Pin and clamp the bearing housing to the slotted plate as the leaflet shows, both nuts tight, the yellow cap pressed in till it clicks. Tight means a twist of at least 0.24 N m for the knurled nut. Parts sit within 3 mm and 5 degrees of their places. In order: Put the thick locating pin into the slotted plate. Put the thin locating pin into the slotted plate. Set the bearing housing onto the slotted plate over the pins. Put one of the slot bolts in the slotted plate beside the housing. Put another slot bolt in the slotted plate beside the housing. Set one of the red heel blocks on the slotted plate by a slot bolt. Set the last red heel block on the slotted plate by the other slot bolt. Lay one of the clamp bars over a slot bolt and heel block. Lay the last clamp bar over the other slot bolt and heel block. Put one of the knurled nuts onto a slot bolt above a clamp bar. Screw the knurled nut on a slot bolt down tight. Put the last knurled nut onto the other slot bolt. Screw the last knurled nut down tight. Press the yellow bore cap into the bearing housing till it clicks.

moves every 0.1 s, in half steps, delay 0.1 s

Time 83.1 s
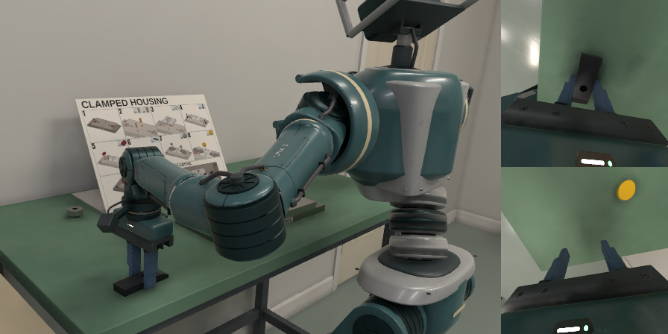C516 R581581606499600500429500570060e654531590 L459609434500600500423500564032e503550373

L510450515500514500500
L518428528500526500500e483496507
L527418545500538500500e467492513
L535420558500548500500e451484521
L542428569500558500500e437472527
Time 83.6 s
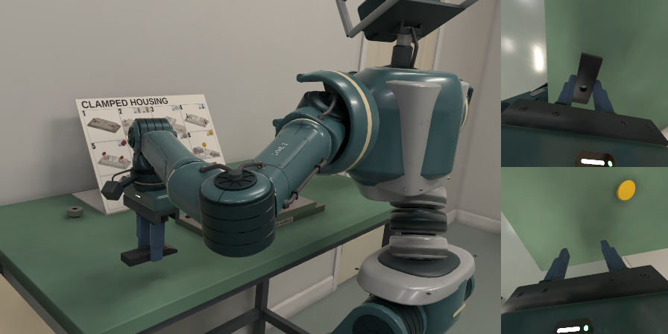C516 R581581606499600500429500570060e654530590 L462596440500600500435500576032e499549374

L547440574500564500500e428460537
L548462578500568500500e425450543
L548480582500570500500e423442554
L550492584500570500500e423438566
L550498582500570500500
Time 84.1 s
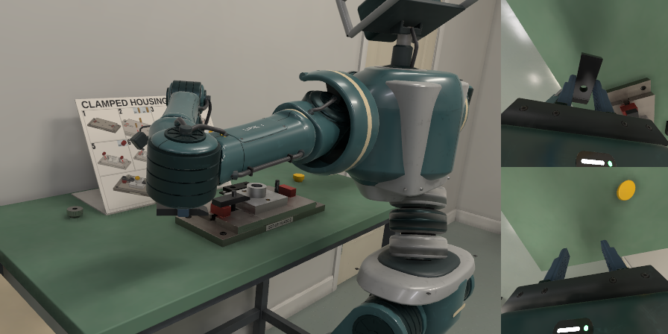C516 R581581606500600500429500570060e654530590 L474583459499600499488500599032e481538385

L550500584502570498500
L550498584502572498500
L550498582502570500500
L550498584502570500500
L550500584500570500500e464452626
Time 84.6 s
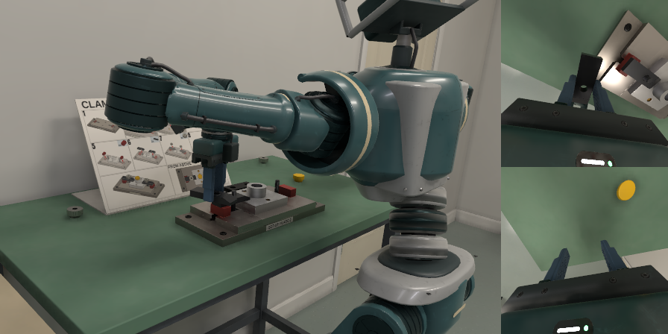C516 R581581606500600500429500570060e654531590 L488583480499600500550501587032e463521410

L551500586500570500500e474456627
L551498586502570498500e487466623
L551498586502570498500e497476620
L548498584502570500500e504486613
L548500584502570500500e512492609
